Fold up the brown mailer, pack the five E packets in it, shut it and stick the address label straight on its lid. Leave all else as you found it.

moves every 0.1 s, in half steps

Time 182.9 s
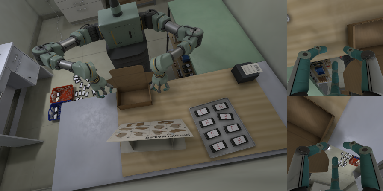C564 R408687349501600500401501489050t500467647i528516647m471516647e344623380 L503695354500600500411500454051t500533646i529483647m471483647e552645404

R365462485 L650488477500426500500
R365472488 L638494477499430498500
R381478493 L616498476500438497500
R409486496 L594504473500448497500
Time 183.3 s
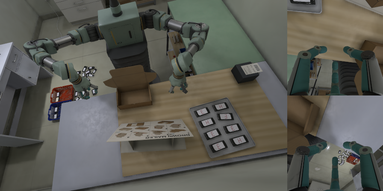C564 R386682347501600500401501490050t500467647i528516647m471516647e330623390 L527694350500600500437500423051t500533646i529483647m471483647e560645412

R443492497 L565506476500460500500
R470496498 L536506484
R490498500
L503500500499498498500
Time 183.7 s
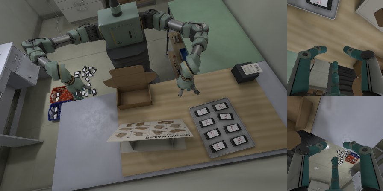C564 R379681346500600500401500490050t500467647i528516647m471516647e326624394 L535695346499600500451500413051t500533646i529483647m471483647e560645412

L500498503
hold
hold
Lt500507503i506497502m494497502
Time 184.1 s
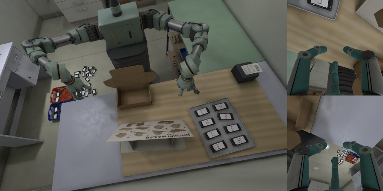C564 R378681346500600500401500490050t500467647i528516647m471516647e326624394 L536695346500600500451500413051t500534647i529483647m471483647e560645412

Lt500522505i520489504m480489504
Lt500537503i533481502m467481502
Lt500541497i535480497m465479497
Lt500527495i525486495m475485495
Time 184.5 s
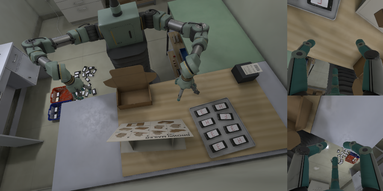C564 R379681346500600500401500490050t500467647i528516647m471516647e326624394 L535695346500600500451500413131t500575649i563464649m437464649e560645412

Lt500513496
hold
hold
hold
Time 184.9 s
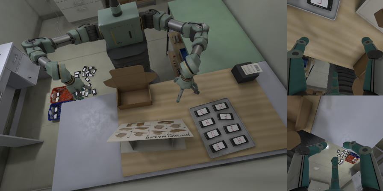C564 R379681346500600500401500490050t500467647i528516647m471516647e326624394 L535695346500600500451500413142t500582647i571460646m429459647e560645412

L510504497497492500500t500493500i495502500m504503500
L526512487496482501500t500487500i489506500m510506500
L551526471491464502500t500488500i489506500m510506500
L576540454486448501500t500491500i490506500m510505500
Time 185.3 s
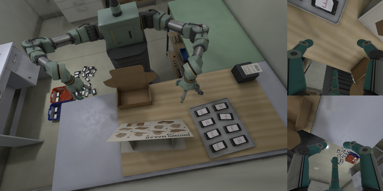C564 R378681346500600500401500490050t500467647i528516647m471516647e326624394 L540698343500600497463497407123t500569647i560466647m439465647e560647412

L596550441481434502500t500494500i490506500m510505500
L607558435478426502500t500496500i490506500m510506500
L607558435478426502500t500495500i490506500m509506500
L600556440480430501500t500494500i490506500m510506500
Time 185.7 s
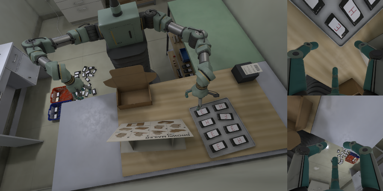C564 R379681346500600500401500490050t500467647i528516647m471516647e326624394 L558707331501599486503486401101t500563647i548472647m450471647e560655411

L579544455483444501500t500492500i490506500m510506500
L555530469487460500500t500492500i490506498m510506500
L529514485492478499500t500491499i490506493m510506495
Lt500491500i489506490m510506491
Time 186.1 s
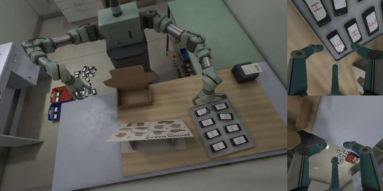C564 R379681346500600500401500490050t500467647i528516647m471516647e326624394 L567713326505598481525480405074t500552647i535480643m463479644e557659408

L503498500t500491500i489506488m511506487
Lt500488495i496502494m510505490
Lt500488491i497502496m504502494
Lt500489488i497501498m503502498
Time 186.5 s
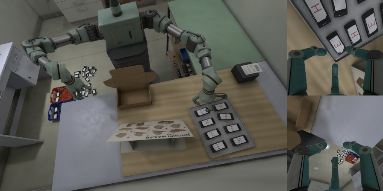C564 R379681346500600500401500490050t500467647i528516647m471516647e326624394 L567713325505598480525480405051t500538640i528484634m473484633e557660408

Lt500490491i501499500m501501499
Lt500495499i498501498m505503498
L497496503t500503503i499501500m501500500
Lt500501499
